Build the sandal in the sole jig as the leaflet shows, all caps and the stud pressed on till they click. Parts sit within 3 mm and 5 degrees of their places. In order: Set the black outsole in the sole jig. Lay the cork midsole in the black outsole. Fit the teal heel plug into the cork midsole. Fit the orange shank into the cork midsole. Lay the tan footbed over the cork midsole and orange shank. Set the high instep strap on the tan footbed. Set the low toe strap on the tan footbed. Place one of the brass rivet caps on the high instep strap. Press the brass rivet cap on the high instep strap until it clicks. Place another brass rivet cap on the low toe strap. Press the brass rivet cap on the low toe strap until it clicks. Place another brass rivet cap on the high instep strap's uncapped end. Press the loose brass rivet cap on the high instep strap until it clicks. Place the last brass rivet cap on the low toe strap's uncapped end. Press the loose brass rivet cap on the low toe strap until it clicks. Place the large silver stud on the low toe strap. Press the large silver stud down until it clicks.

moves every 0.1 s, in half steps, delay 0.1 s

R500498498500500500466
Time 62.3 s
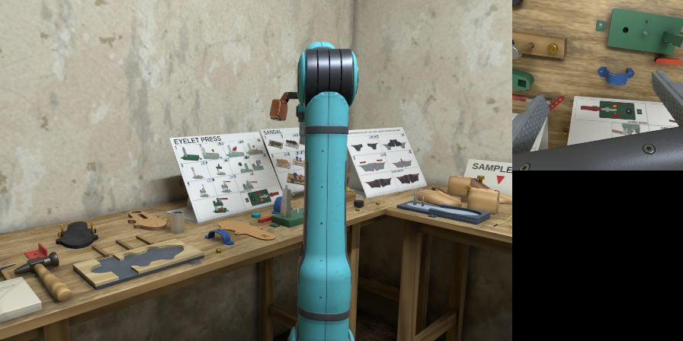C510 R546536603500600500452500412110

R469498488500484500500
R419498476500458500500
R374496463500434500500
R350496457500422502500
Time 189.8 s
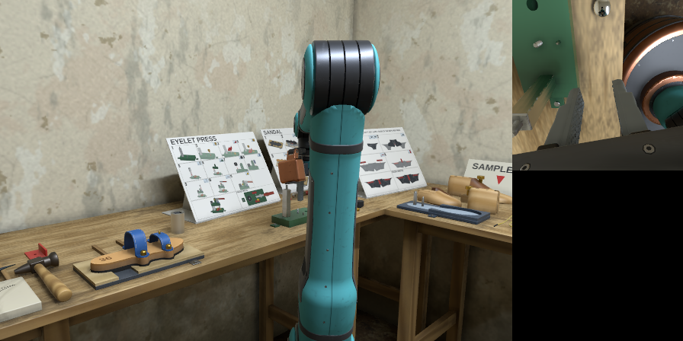C510 R544577561499600500578501438032

R640498577
R640498577
R640498577
R637498582
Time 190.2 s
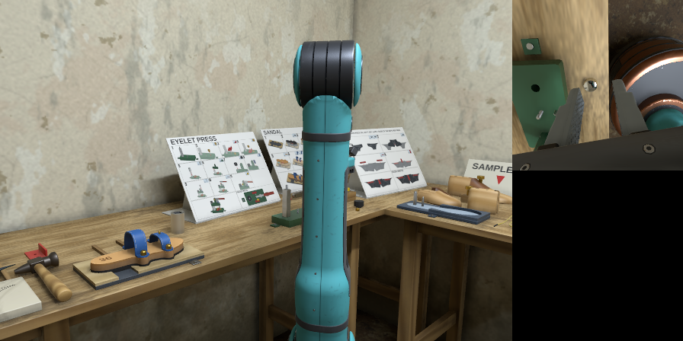C510 R565577573499600500578501438032

R628500588
R604500607
R573504628
R542514626
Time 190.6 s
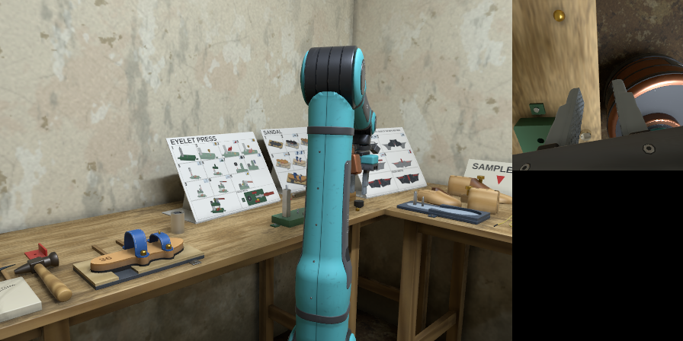C510 R587578588499600500578501438032

R523532603
R513532563
R506520531
R502506510
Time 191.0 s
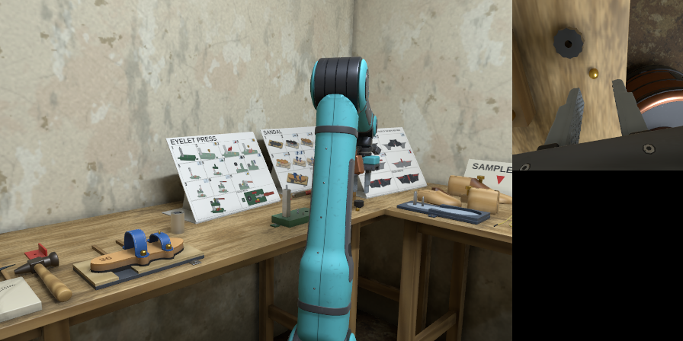C510 R593582607500600499578500438032

R500500502
hold
hold
hold
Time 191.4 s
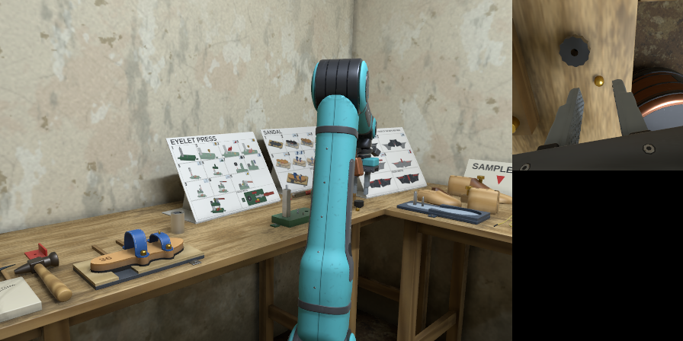C510 R593583609500600500579500438032

hold
hold
hold
R499496496
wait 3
R494524489
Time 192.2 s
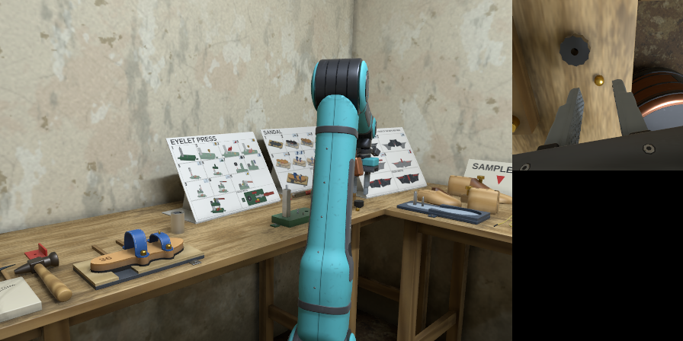C510 R593583609500600500579500438032

R488548482
R488566482
R494560491
R499550496
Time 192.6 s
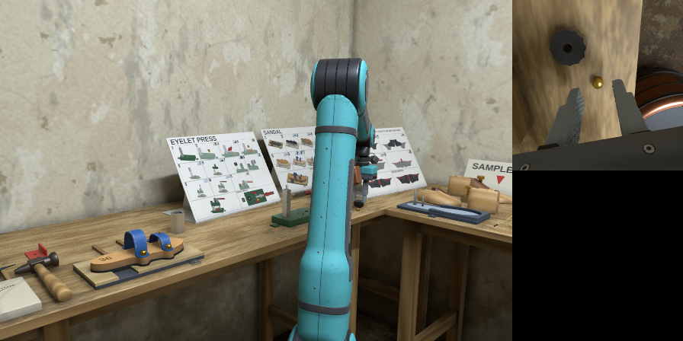C510 R591591607500600500579500438032

R500536498
R500518498
hold
hold
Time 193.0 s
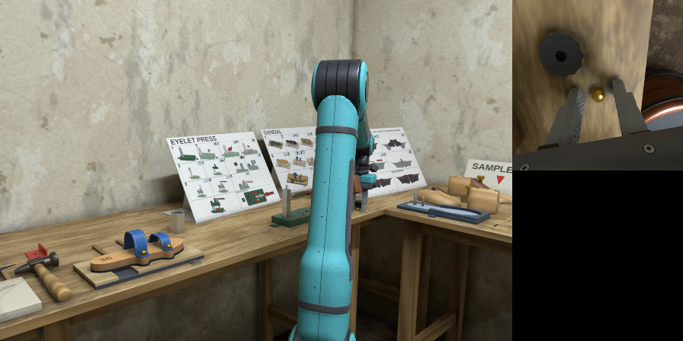C510 R591597607500600500579500438032

R502498498500500500468
hold
hold
hold
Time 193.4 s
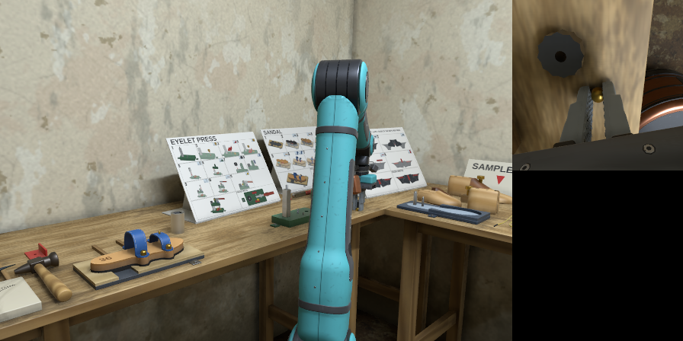C510 R591598607500600500579500438013

R502494498
R502486498
R500472498
R499450496
R500436498
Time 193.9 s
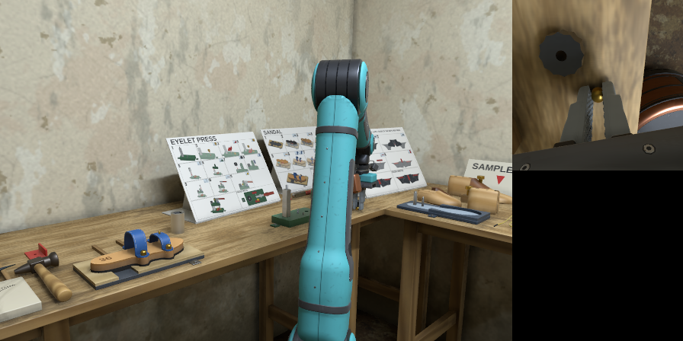C510 R591596607500600500579500438012

R502446498
hold
hold
hold
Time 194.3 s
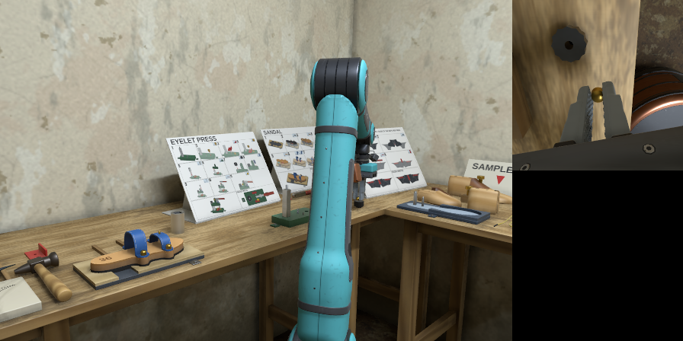C510 R591587606500600500579500438012

hold
R485464458
R469436419
R452426377
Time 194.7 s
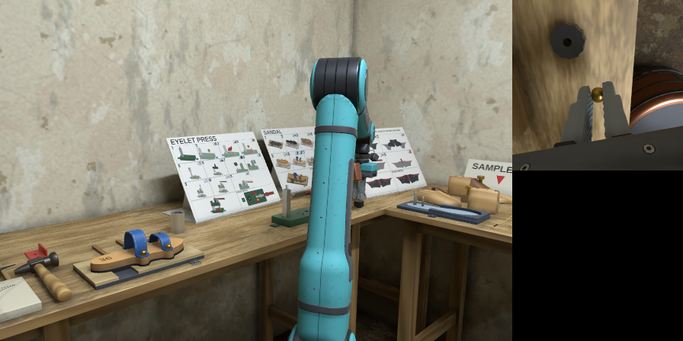C510 R590586604500600499579500438012

R444448365
R427478372
R405492385
R382498404
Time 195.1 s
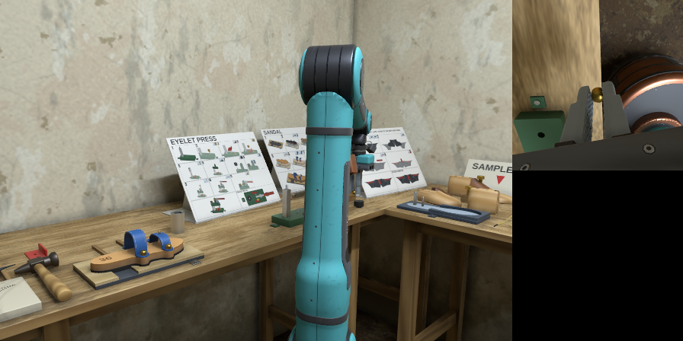C510 R580577582500600500578500438012

R369498417
R362498426
R360498427
R361498429
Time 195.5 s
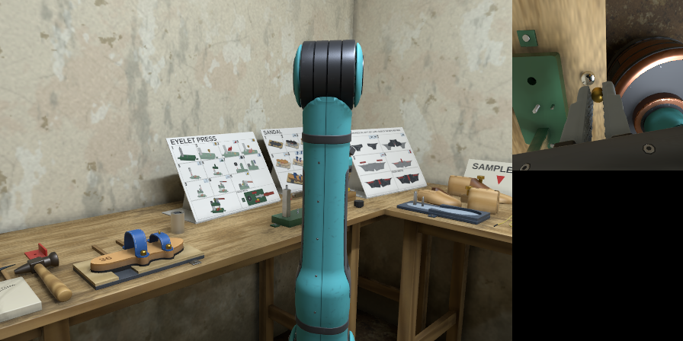C510 R557577567501600500578499438012

R361498429
R361498429
R359498429
R359498429
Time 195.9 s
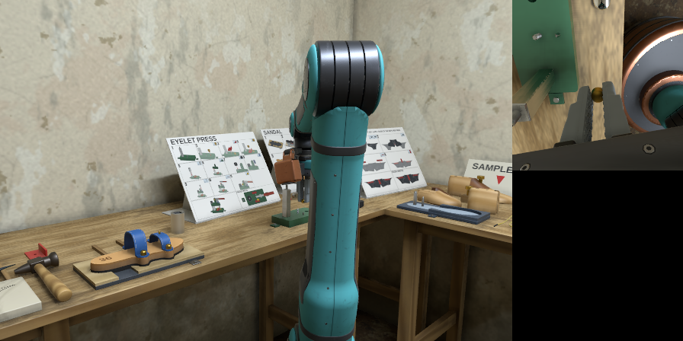C510 R533577554501600500578499438012

R359498429500498502500
R361496429500486502500
R361498429498472502500
R361498431498452502500
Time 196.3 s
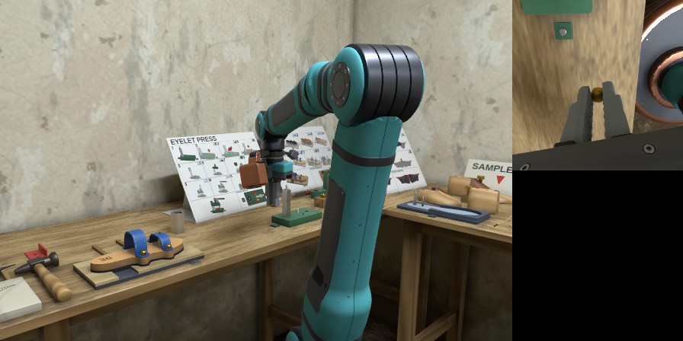C510 R509577542501600501581499441012

R364498432498438502500
R365498432498430502500
R365498432498428502500
R364498432498426502500
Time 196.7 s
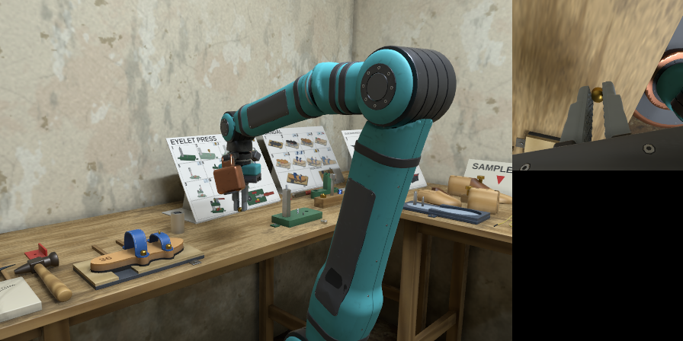C510 R485577530501600501596499473012

R360498433498426502500
R359498431498424502500
R357498429498424502500
R359498429498424502500
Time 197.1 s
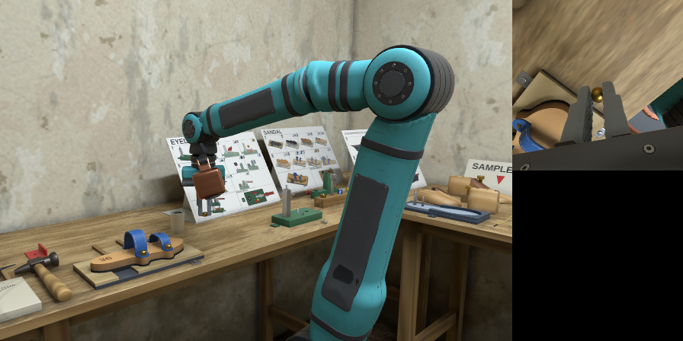C510 R462577518501600501599499517012

R359498429498424502500
R375498436498434500500
R395498448498446500500
R432498467498466500500
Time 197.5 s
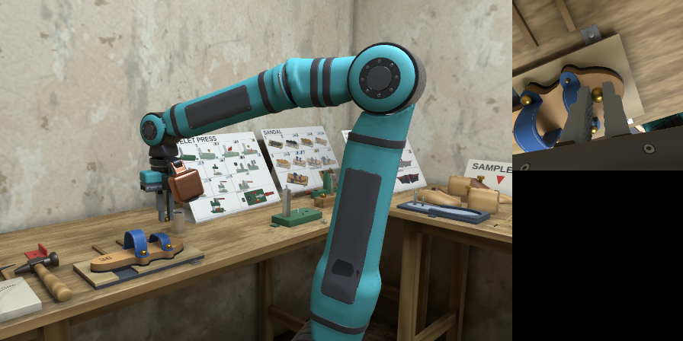C510 R439577506501600501583499556012

R464496483498482502500
R486498493
hold
hold
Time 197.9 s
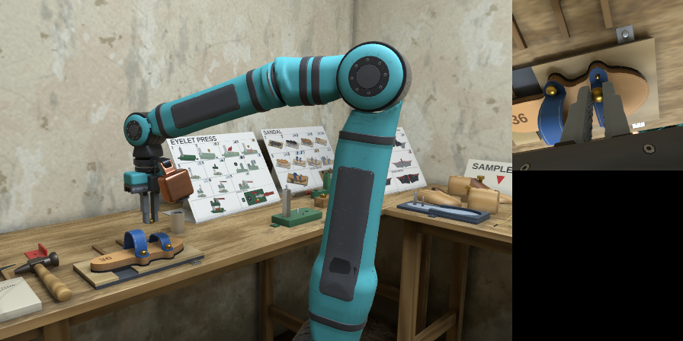C510 R432577503500600500576500565012

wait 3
R502498500
R502498502
hold
hold
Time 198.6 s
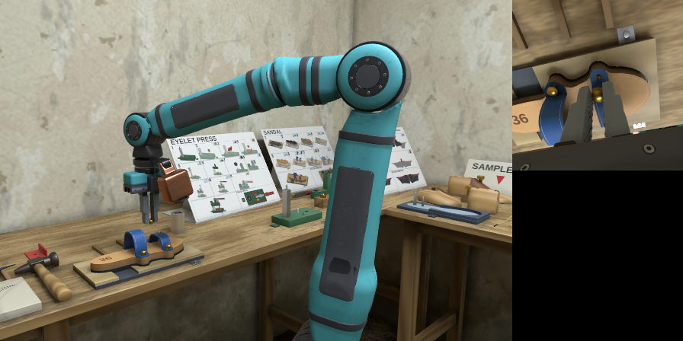C510 R432577503500600500576500565012

hold
R502516500
R502532500
R502542500
R502536500
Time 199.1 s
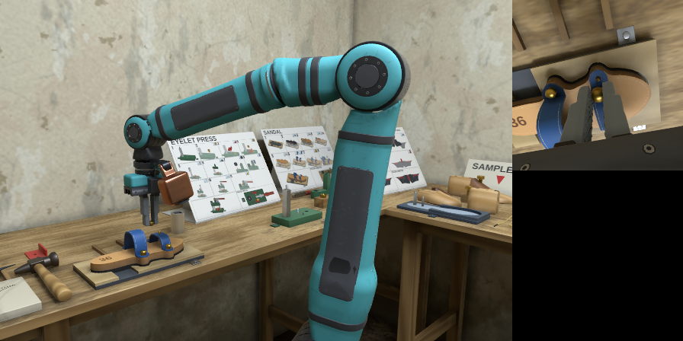C510 R432580503500600500576500565012

R502526498
R502520498
R502516498
R502514500
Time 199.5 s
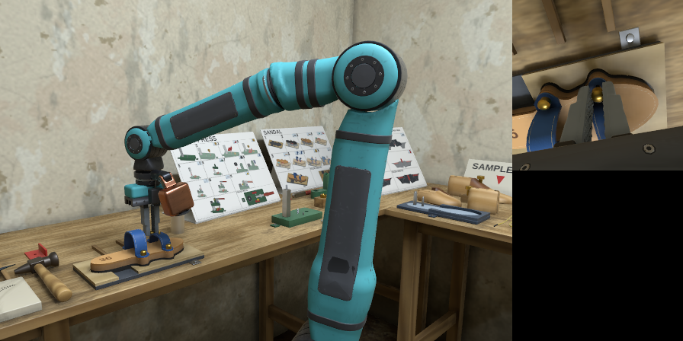C510 R432585503500600500576500565012

R502510500
R502506500
R502504500
hold
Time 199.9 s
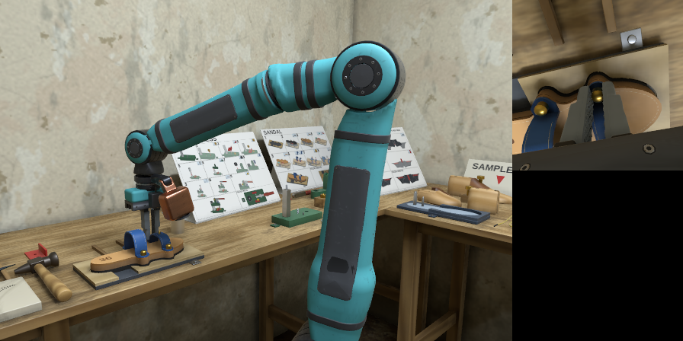C510 R432588503500600500576500565012

hold
R502502500500500500510
R502502500500500500509
hold
hold
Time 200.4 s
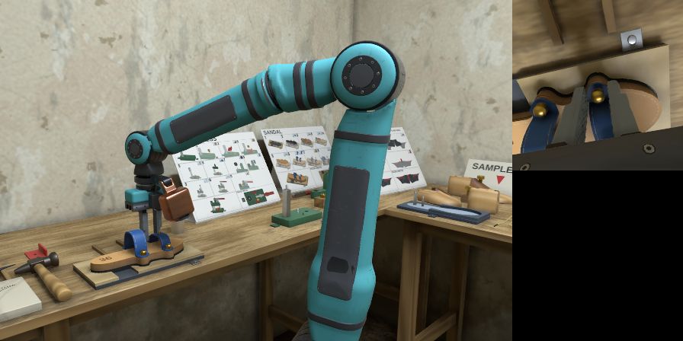C510 R432588503500600500576500565021

R502488500
R502474498
R502468498
hold
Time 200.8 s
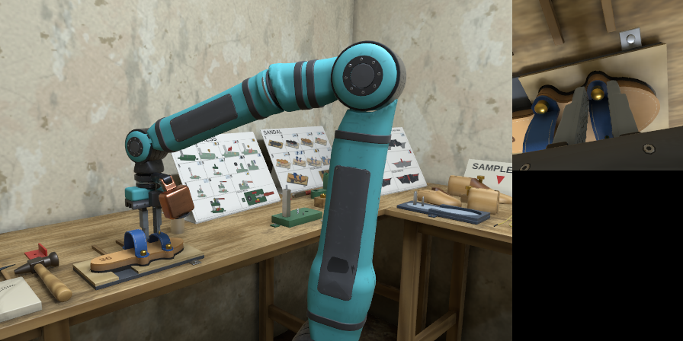C510 R432586503500600500576500565021

R500492500500500500479
R500502500
R500510500
R502520500
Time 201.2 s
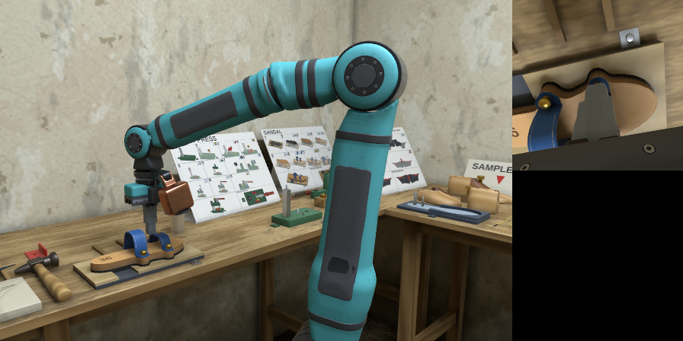C510 R432585503500600500576500565000

R502526500
R502532500
R502534500
R502534500
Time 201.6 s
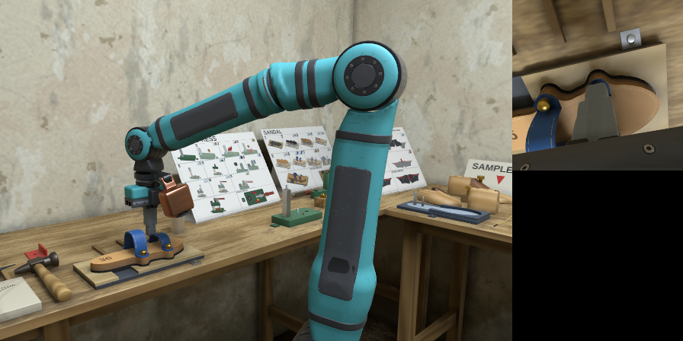C510 R432586503499600500576500565000

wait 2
R502514500
R504492501
R513462505500508500500
R527430511500522500540
R552412522500544500500
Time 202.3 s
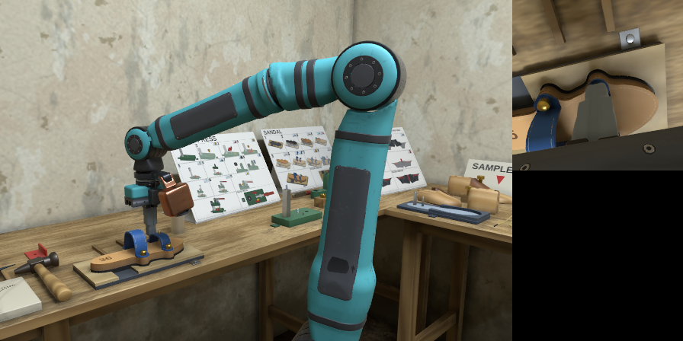C510 R432585503500600500576500565000

R575418536500562500500
R596440548500576500500
R607462554502580500500
R614482556502580500500
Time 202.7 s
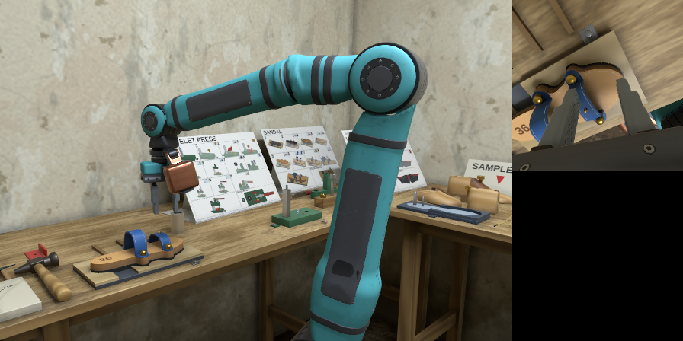C510 R443571509500600499593501537040

R616494558502580498500
R618498559500580500500
R620498559500580498500
R620498559502580500500
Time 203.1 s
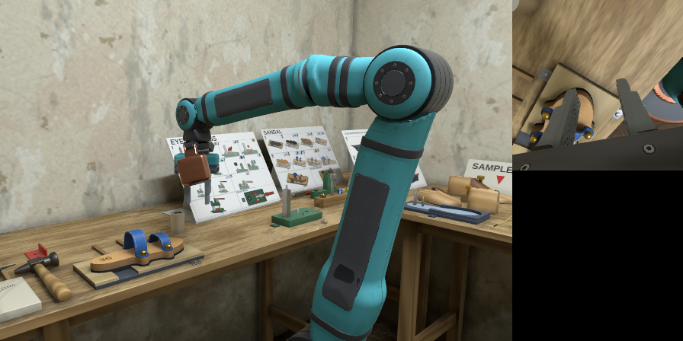C510 R463569519500600500599500489040

R620500559502580498500
R618500559502580498500
R620500559500580498500
R620498559502580498500
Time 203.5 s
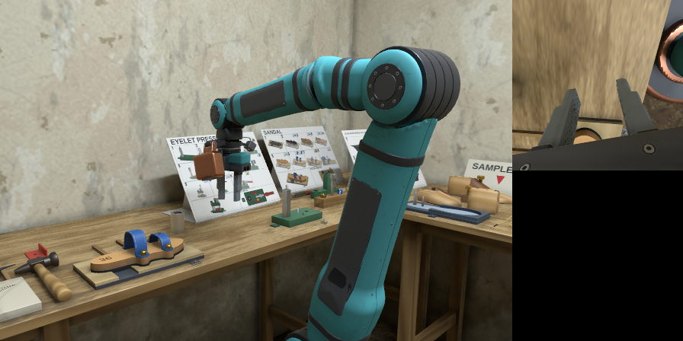C510 R483569529499600499583500444040

R620498559502580498500
R620498559502580498500
R621500561502580498500
R621500561502580498500
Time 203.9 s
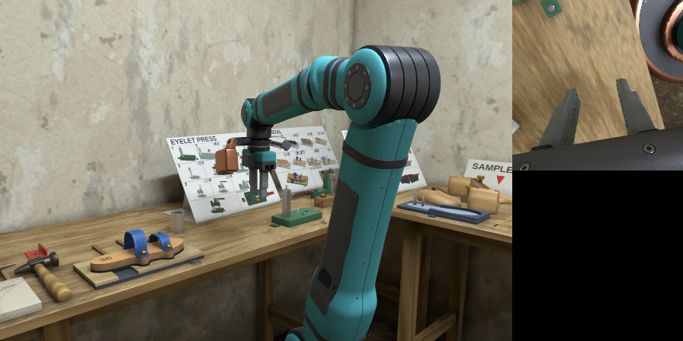C510 R503569540499600499547500412040

R619500561502580498500
R618500559502580498500
R618504559502580498500
R616514558500580498500
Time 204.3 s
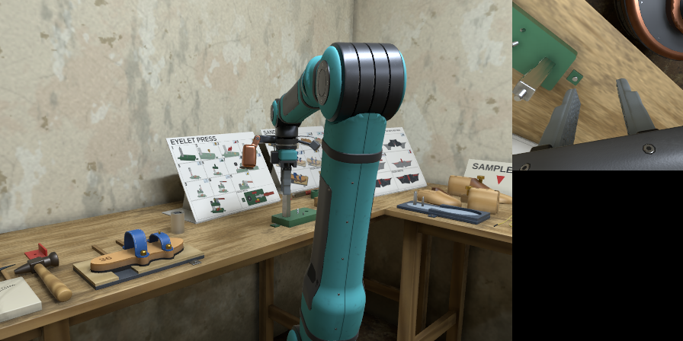C510 R524569550499600500500500400040

R612526557500580498500
R605544552500580498500
R598556549502578498500
R584560540502564498500
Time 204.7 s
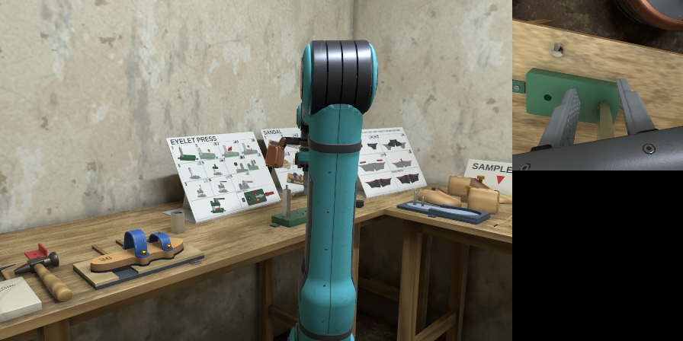C510 R543573560499600499453499412040

R566554531502548498500
R541536518502528498500
R520520510502514498500
hold
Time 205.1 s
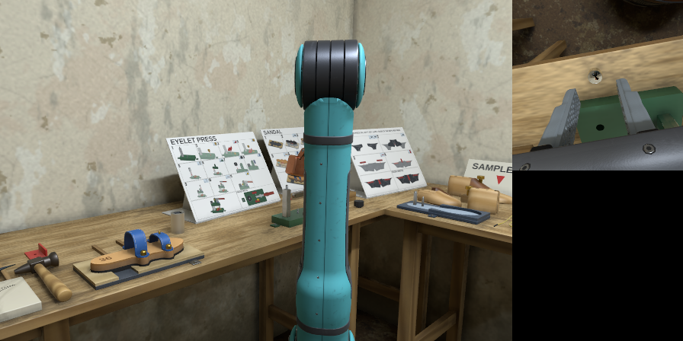C510 R555582567500600500427499432040

hold
hold
R495522503
R489548508
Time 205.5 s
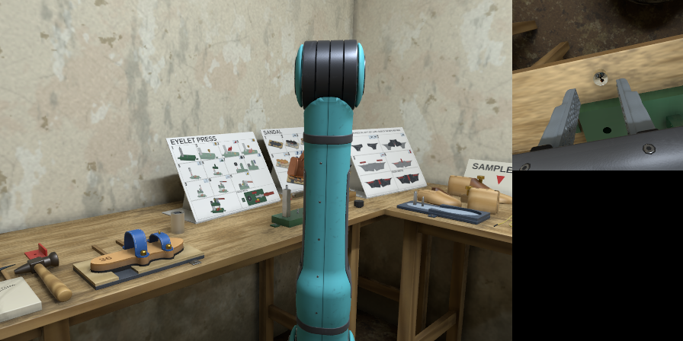C510 R556583567500600500425500433040

R489566508
R495564503
R500550498
R501534496
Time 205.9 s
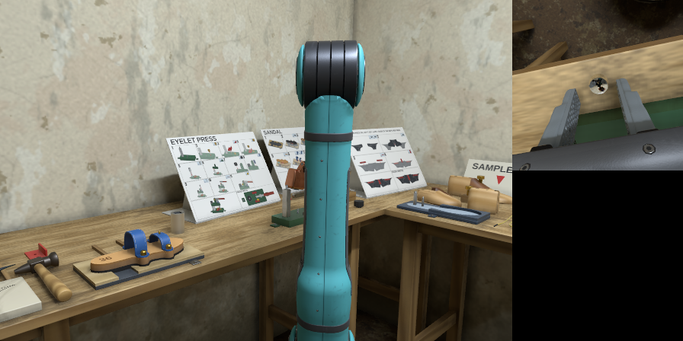C510 R554594569501600500425500433040

R502518498
R502506498
hold
R502498498500500502460
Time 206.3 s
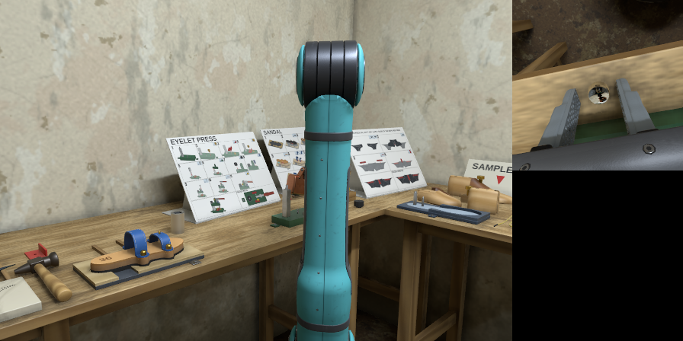C510 R554598569500600500425500433040

hold
hold
R500498498
R500496498
R500486498
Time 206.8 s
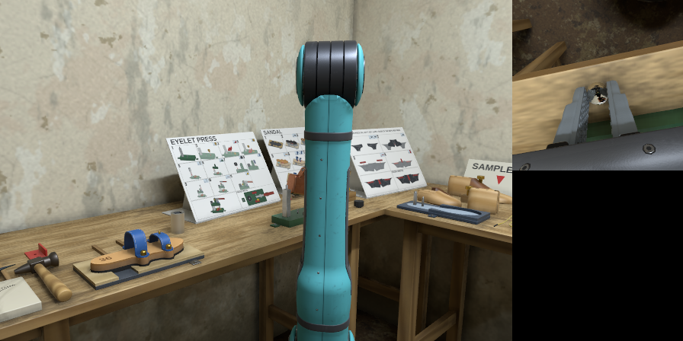C510 R554598569500600500425500433021

R500472498
R502450498
R502436498
R502448498
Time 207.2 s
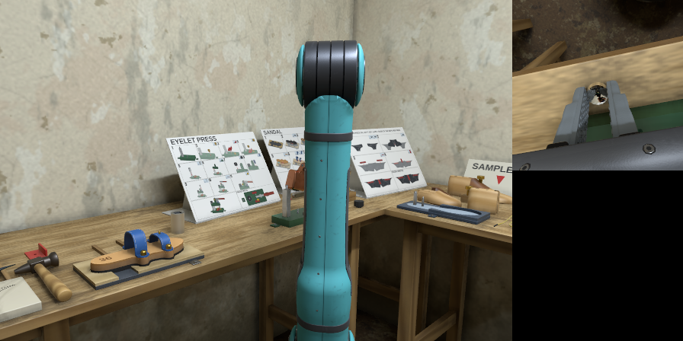C510 R554592569500600500425500433021

hold
hold
R500498498
hold
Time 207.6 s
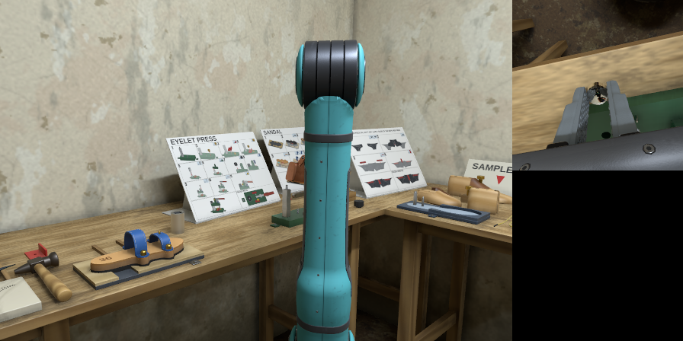C510 R554588569500600500425500433021

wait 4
R501498496
hold
hold
R500498498
